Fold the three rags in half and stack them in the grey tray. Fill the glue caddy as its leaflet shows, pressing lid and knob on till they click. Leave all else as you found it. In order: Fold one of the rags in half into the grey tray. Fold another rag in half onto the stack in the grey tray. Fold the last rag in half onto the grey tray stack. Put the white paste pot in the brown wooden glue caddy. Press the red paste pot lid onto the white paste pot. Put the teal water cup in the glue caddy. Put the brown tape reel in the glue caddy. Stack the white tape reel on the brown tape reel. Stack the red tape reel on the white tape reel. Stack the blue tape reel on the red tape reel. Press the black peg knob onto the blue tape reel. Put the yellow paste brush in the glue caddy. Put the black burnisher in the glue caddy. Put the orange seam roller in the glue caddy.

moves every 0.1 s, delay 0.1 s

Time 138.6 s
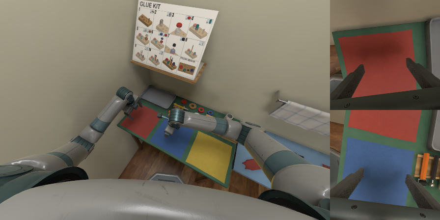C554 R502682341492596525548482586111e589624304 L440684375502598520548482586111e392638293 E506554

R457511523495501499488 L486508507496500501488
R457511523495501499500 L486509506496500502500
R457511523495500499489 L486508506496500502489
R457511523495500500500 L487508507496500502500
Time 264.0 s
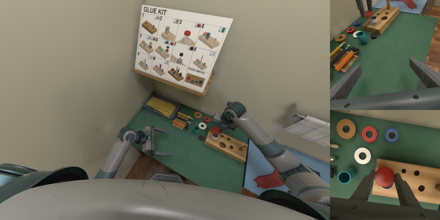C554 R582680335505599510588500452051e624629259 L501674312576565507509500400127e410657236 E506554

R498508490
R498507495
hold
hold
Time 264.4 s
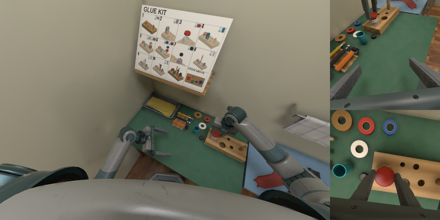C554 R581682330505599510588500452051e625630255 L501674312576565507509500400127e411657237 E506554

hold
R499499499
hold
hold
hold
R498499499
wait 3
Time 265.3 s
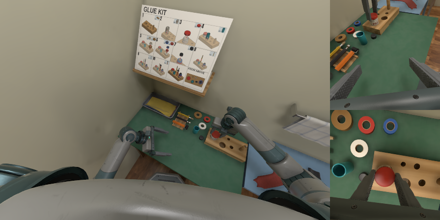C554 R581683330505599510588500452051e625630254 L501674312576565507509500400127e411657236 E506554

R499500500
R499502500
R499503499
R500503499
R500503499
